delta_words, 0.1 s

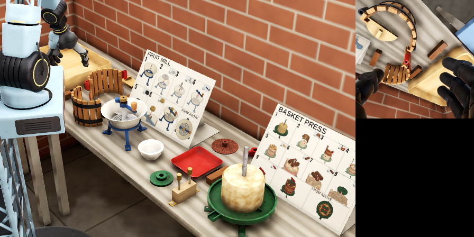R -458 944 1979, 6 93 36, -98 -2 21, 102, tips 0 -68 176, 30 57 178, 0 57 178, -30 57 178. Base. Camera 1218, 0 53 85, 100 0 0

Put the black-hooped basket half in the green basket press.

R down 11 near 4 ccw 2 tipright 1 close 18t500509500i500488500m500488500r500488500 B500500500
